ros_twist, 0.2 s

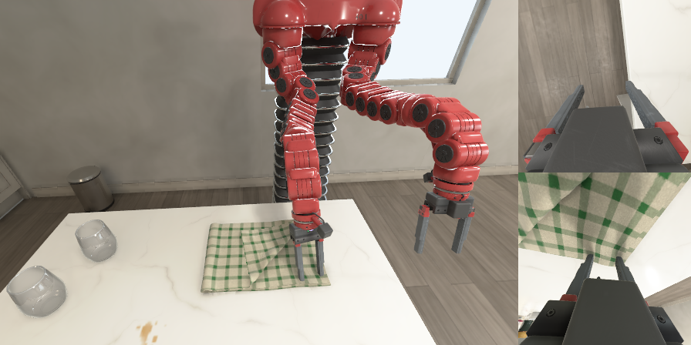R 765 -166 18, 39 8 -92, -20 98 0, 42. L 769 134 97, 31 -2 -95, -6 -100 0, 80. Camera 1119 -306 582, -82 3 -57, 5 100 -2

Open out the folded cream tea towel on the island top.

right_twist: {linear: {x: -0.002, y: -0.004, z: -0.002}, angular: {x: 0.00, y: 0.00, z: 0.00}}
right_gripper: {position: 0.042}
left_twist: {linear: {x: 0.000, y: 0.000, z: 0.000}, angular: {x: 0.00, y: 0.00, z: 0.00}}
left_gripper: {position: 0.080}
